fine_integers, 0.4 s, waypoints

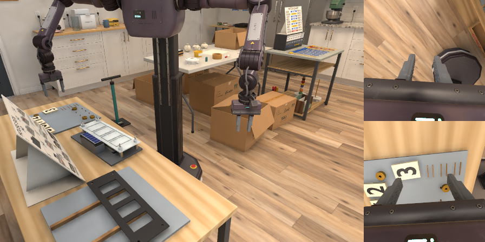R 220 -587 117, 0 0 -100, -88 47 0, 85. L 360 515 118, 0 0 -100, 26 -97 0, 34. Base. Camera 1301 548 618, -85 -27 -46, -30 95 -1
21975,-58674,11662,-16145,26949,-20,8505,35997,51520,11754,31123,4137,63,3408,0,0,0

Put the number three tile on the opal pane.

22004,-58615,11685,-16250,26864,-4,8505,35962,51602,11729,31117,4138,45,3408,245,-2475,655
